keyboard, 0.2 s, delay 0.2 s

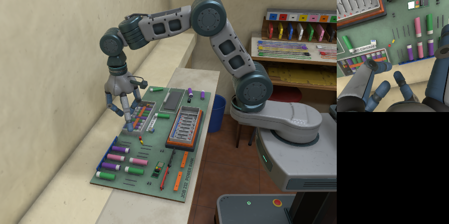R -174 543 757, 1 100 0, -96 1 -27, 12, tips 0 -16 158, 126 0 136, 0 16 157, -20 0 125. Base. Camera 686, -2 59 81, 100 3 0

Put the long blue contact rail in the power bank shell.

> a24 f30 s29 e10
